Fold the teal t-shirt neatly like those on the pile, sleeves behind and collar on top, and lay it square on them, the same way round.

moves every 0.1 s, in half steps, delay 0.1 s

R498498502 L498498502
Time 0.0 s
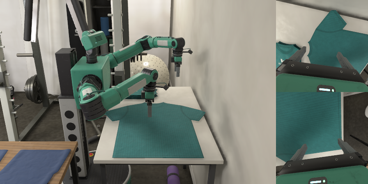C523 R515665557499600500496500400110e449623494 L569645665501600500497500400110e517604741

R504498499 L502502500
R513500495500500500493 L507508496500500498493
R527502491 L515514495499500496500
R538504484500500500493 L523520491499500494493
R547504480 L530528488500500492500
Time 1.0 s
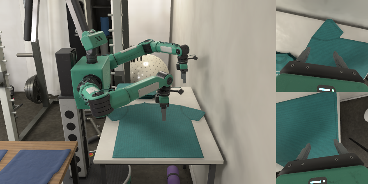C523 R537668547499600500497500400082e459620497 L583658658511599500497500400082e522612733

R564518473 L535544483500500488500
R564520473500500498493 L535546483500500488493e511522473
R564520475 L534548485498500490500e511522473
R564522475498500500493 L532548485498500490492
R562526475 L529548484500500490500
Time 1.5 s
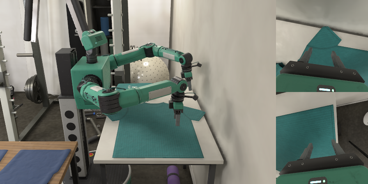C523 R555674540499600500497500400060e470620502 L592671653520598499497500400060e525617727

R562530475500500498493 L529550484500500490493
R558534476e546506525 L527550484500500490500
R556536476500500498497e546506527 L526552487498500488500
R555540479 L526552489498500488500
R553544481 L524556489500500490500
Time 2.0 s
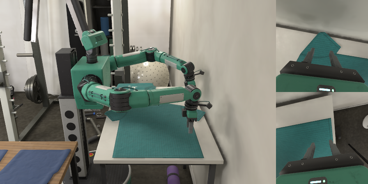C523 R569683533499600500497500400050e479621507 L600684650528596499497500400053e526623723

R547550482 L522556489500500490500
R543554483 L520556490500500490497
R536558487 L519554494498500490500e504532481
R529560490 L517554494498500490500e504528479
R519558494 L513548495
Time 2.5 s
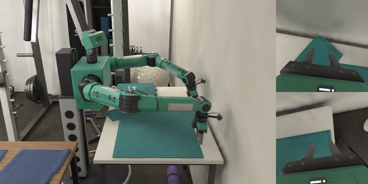C523 R582700528499600500497500400050e491629515 L606701647536593499497500400050e528633718

R511552496500500498500 L512542498
R506542499 L510534500
R500530500 L504526501
R498516502 L500514500
hold
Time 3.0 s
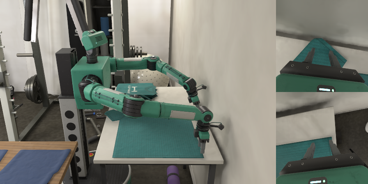C523 R584710528500600500497500400050e493634516 L609710646537593499497500400050e528639715

L498498502
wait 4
R496494503 L497496505
hold
L496496503
hold
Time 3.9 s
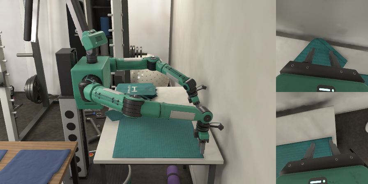C523 R584710528500600500497500400050e493634516 L609709646537593499497500400050e528639715

hold
hold
R496504503 L500504502
R495510503 L502510502
R492514502 L504516501
R492512502 L504514501
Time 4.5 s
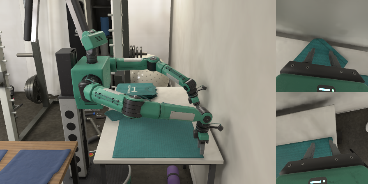C523 R583712528500600500497500400050e493635516 L610711646537593499497500400050e528640715

R494508501 L502510502
R496506503 L500504502
R498504502 L501502504
R498504502 L500502502
R498504502 L500504502
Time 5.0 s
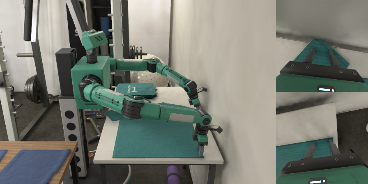C523 R583715528500600500497500400050e493636516 L611714646537593499497500400050e528642713

R498504502 L498504500
R498504500 L498504502
R498504500
R498506502
hold
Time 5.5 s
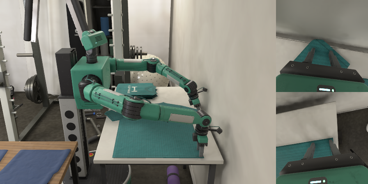C523 R583716528500600500497500400050e493637516 L611714646537593499497500400050e528642713

hold
L500506500
R498504500500500500500
hold
L498506502
R498504502500500500493 L498506502500500500493
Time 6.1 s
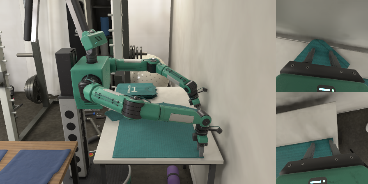C523 R583716528500600499497499400050e493637516 L611714646537593499497500400050e528643712

R499504504
R497504507500500500490 L498504502500500500496
R498504509500500500495
R498504509500500500497 L498506502500500500494
R498504509
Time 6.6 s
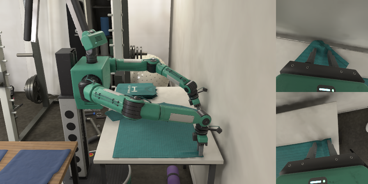C523 R583716529500600499497499400037e493637516 L611714646538593499497500400034e528642713

R498504509500500500494 L498506500500500500495
R498504509
R500504508500500500495 L498506502500500500495
R500504508
R498504509500500500495 L498506502500500500494
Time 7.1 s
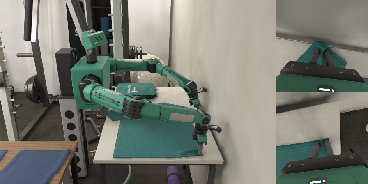C523 R583716530500600499497499400023e494637517 L611714646538593499497500400024e528642713

R498506511
R498504509500500500494 L496506503500500502495
R498504509
R500504508502500500496 L498506502500500500496
R498504511
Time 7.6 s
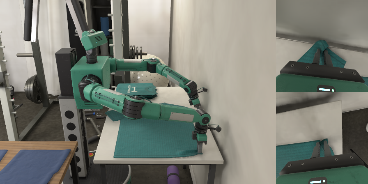C523 R583716532500600499497499400010e494637517 L611714646538593499497500400010e528642713

R498504509500500500495 L498506502500500500495
R498506509500500500495 L498506502498500500495
hold
R499504504 L498506502500500502500
hold
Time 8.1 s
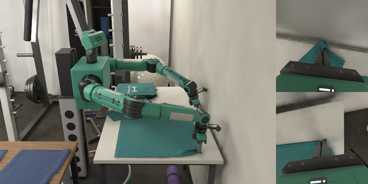C523 R583716533500600499497499400004e494637517 L611714646538592498497499400004e528643713

R499506504500500500490 L498506502500500500490
hold
hold
hold
R498502502 L498498502
R498496502502498500500 L496488503502498500500
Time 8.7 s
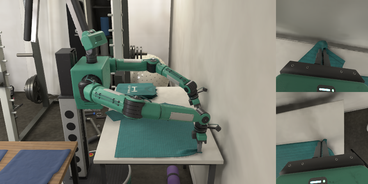C523 R583716533500600499497499400004e494637517 L611714646538593498497500400004e528643713

R496490503503498495500 L496474501
R495482503500500492500 L492460502499500496500
R492474502500502490500 L486450503499500494500
R491470504500500490500 L483446506
R488470502500500490500 L478444502501500496500e496462513
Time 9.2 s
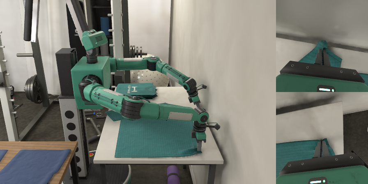C523 R582712533506600500497500400004e490635513 L609705646540591499497500400004e528637717

R486470501500500490500 L474440503501500494500
R484470501500500488500 L466442503501500494500
R482470504500500488500 L460444504499500494500
R478470502500500488500 L456448505499500494500
R476472503500500488500 L452450506501500494500
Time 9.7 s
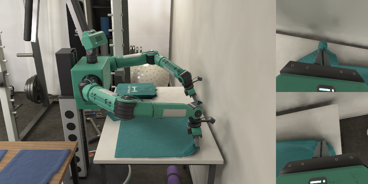C523 R579705534516599500497500400004e481632507 L601691646545589499497500400004e527625725

R474476501500500488500 L446454505501500496500
R474476501500500488500 L442458504499500496500e490464522
R472478502500500488500 L440464506499500494500
R470480504500500488500 L436468505501500494500
R468482504500500488500 L432474506501500494500
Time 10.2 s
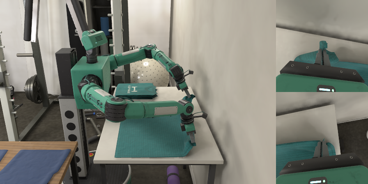C523 R572700534527596499497500400004e470631500 L587680647551586499497500400004e523616732

R468484502500500488500 L431478504
R468488502500500488500 L430482506499500496500e491478514
R468492502500500488500 L428488506501500494500e490478512
R466494503500500488500 L428494506501500494500e492482510
R466496503500500488500 L428500506501498494500e495490505
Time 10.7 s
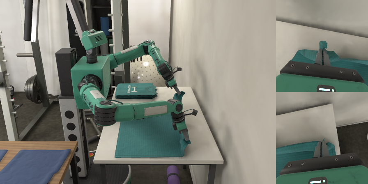C523 R564697534538592499497500400004e458633495 L569675647555583499497500400004e521610737

R468498502500500490500 L429506504499498494500e496492503
R470500502500500490500 L433510503499500496500
R480500502 L458506504
L484502503
L498500502500500500500
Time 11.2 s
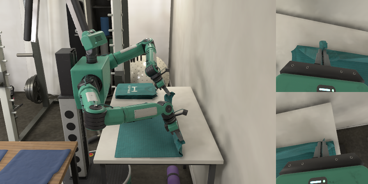C523 R557697534545589499497500400004e451635492 L554677648558581498497500400004e520609738

hold
R498496502500500498500
hold
hold
hold
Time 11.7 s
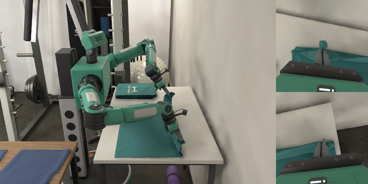C523 R558697534546589499497500400004e450635492 L554677648558581498497500400004e520609738

hold
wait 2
R494498501499500496500 L490502502501500496500
R490500502499500494500 L480506504501500494500
R484504501500500490500 L468510504500500490500
R482504502499500486500 L462514506500500488500
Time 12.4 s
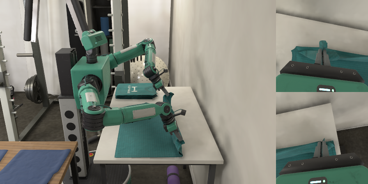C523 R556698534549587499497500400004e447637492 L551678648562579499497500400004e520609737

R480506502499500484500 L458520504499500486500
R480508502500500482500 L458524504499500486500e506506480
R482510502500500482500 L460530506499500486500e507506476
R482512502498500482500 L460532506501500485500e511514471
R484514501499500484500 L462534506501500485500e514522467
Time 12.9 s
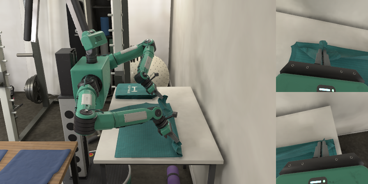C523 R552700534563578498497500400004e438640490 L540685649571570498497500400004e522611732

R484514501499500484500 L466536503499500484500
R486514501498500482500 L470538502499500484500
R486516503498500482500 L472540504501500484500
R488516502500500482500 L474542503501500485500
R490516502500500482500 L476542503499500486500e509536455
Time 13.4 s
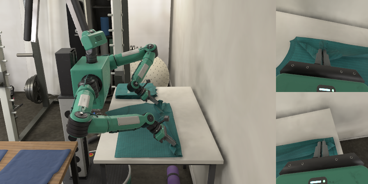C523 R548705534574567498497500400004e431642489 L533696649581559498497500400004e526620722

R490516502499500484500 L480542504499502486500
R492514502499500486500 L484540503499502486500
R495510503500500488500 L489532504500500490500
R495508503500500490500 L492522502500500492500
R496504503 L496510501
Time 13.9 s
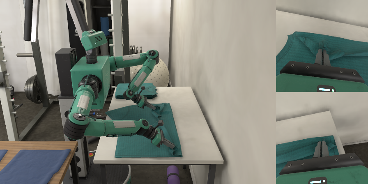C523 R547709535582557498497500400004e429644489 L530705649586550497497500400004e528628713

L496504503
hold
hold
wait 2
R500498500
hold
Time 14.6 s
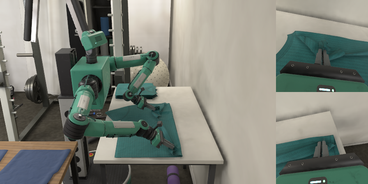C523 R547709535582557498497500400004e429644489 L529706649587550497497500400004e528629713

hold
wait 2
R500494500 L502490502
R502490502 L508480500e497480505
R506484501500500498500 L515468501500500498500e496468511
R508480500499500496500 L519462502e495464517
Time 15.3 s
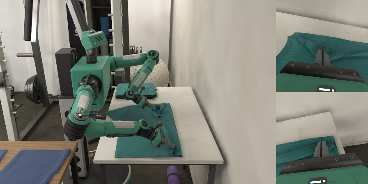C523 R548708534583556498497500400004e429643489 L531702649587550497497500400004e527625714

R511478502 L523458503e493466524
R513478502499500496500 L529454502e491466528
R515480501 L531456502500498498500e493466528
R515480501499500496500 L533456501e490466522
R515480501 L535462501500500498500e490470522
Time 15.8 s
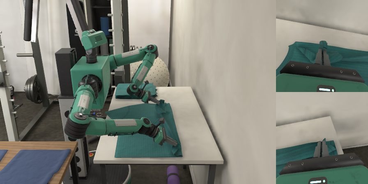C523 R552703534584554498497500400004e431643489 L539692649587549498497500400004e525616721

R515482501499502496500 L539462500e491474526
R517484503 L541466502e491478524
R519486502499500496500 L543472501500500498500e492482522
R520488500 L547478501e494488520
R520492500 L549482500500500498500e495490515
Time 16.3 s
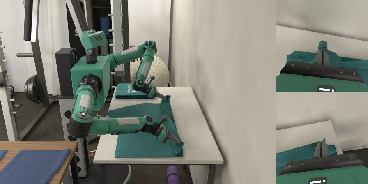C523 R557700534585552497497499400004e434643489 L551684649588548497497500400004e523610727

R521496502502500498500 L547488501
R519498502501500496500 L543496501
R515500501 L535500501
R508500500 L525502501500500498500
L511500502
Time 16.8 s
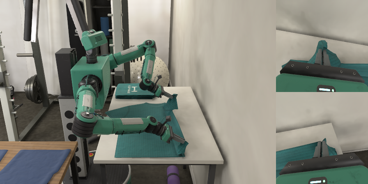C523 R562700534586550497497500400004e439643490 L561683649588547498497500400004e522611729

hold
R498498502 L498498502
hold
hold
hold
hold
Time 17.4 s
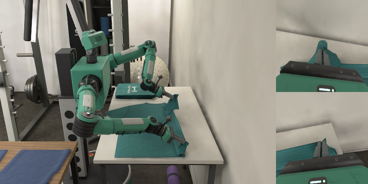C523 R562700534586550497497500400004e439643490 L562683649588547498497500400004e522611729

R504494501 L506492501e500496498
R511492502 L516488501e498492500
R519492502 L529486500e497490505
R523492502 L537488501e499498504
R527492501 L543490500e501502504
R527496501 L543496500e502506500
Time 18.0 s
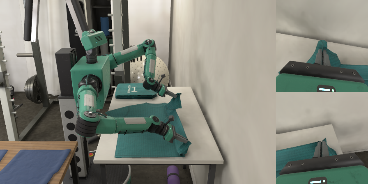C523 R566699534586550497497500400004e442642490 L568681649588547498497500400004e522610730

R527500501 L543500500e502508500
R527502501500500498500 L543504500e504510499
R527506501 L543510500e505514497
R523510502 L540514498498502500500e507518494
R520512500 L536518499e507520493
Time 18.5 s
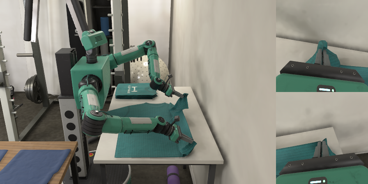C523 R574701534587550497497500400004e450642492 L581683648588547498497500400004e523613730

R520512500 L535520499500500500500
R516512501 L526520499
R511508502 L518514500
R502504502 L507506503
L500500502
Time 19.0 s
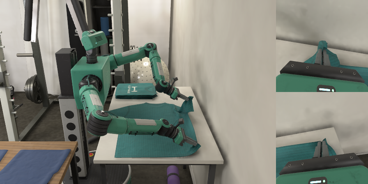C523 R578704533587550497497500400004e454643493 L589688647588547497497500400004e524617728

hold
hold
hold
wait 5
R496496501 L490496502
R490494502 L482496504
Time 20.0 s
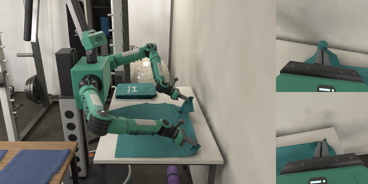C523 R578704533587550497497500400004e454643493 L588688647588547497497500400004e524617728

R484492503 L470496504
R482492502 L462498504e500496498
R478492502 L456498503e499494496
R474494503500500502500 L452500504e499496496
R474494503 L450502504e500498500
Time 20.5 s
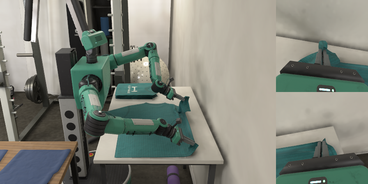C523 R574703534587550497497500400004e451643492 L580687648588547497497500400004e524615729

R474494503 L450502504e500498500
R474496501 L448504504e501502496
R474496501498500502500 L448508504e501502496
R474496501 L450510504e502506491
R472498504 L450510504e504510489
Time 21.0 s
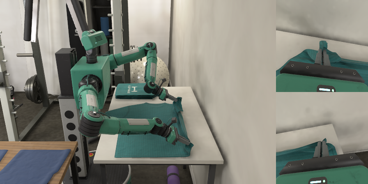C523 R567703534586551497497499400004e444643491 L566689648588547497497500400004e524615728

R472498504 L450512504e504508491
R474500501 L452516504e505512487
R474502503500500502500 L452518504e505516485
R474504503 L454520503e507518484
R474506503 L456524505e507520482
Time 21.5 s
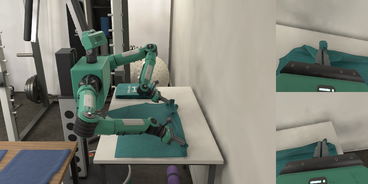C523 R560703534585552497497500400004e439643490 L553694648588547497497499400004e525618725

R476506503 L456524505
R478510502500500502500 L460526504
R480508502 L466526503
R482508502 L472526502
R486506503 L478520502
